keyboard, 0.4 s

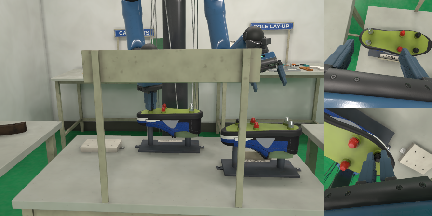R -53 332 1270, 0 100 0, -82 0 -57, 14. L 390 219 1126, 14 77 -63, -98 21 5, 94. Base. Camera 1304, 0 26 97, 100 2 0

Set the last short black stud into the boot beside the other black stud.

R> e7 z11
